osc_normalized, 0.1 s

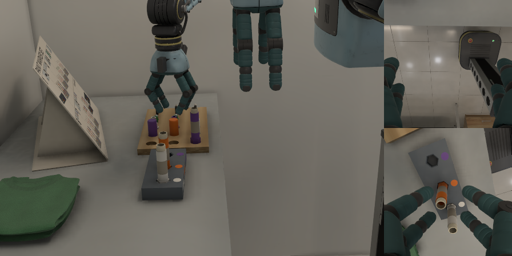R 441 -76 176, 0 1 -100, -94 34 1, 33, tips 18 -24 131, 19 25 131, -19 24 131, -19 -24 131. L 292 361 377, 0 0 -100, 0 -100 0, 112, tips 19 66 131, 19 -66 131, -19 -66 131, -19 66 131. Base. Camera 362 1048 560, 3 -93 -37, -100 -2 -4

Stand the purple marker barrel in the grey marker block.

[-0.038, -0.129, -0.025, 0.000, 0.000, 0.000, 0.41, 0.000, 0.000, 0.000, 0.000, 0.000, 0.000, 0.000, 0.000, 0.000, 0.000, 0.000, 0.000, 0.000, 0.000, 0.000, 0.000, 0.000, 0.000, -1.00, 0.000, 0.000, 0.000, 0.000, 0.000, 0.000, 0.000, 0.000, 0.000, 0.000, 0.000, 0.000, 0.000, 0.000, 0.000]
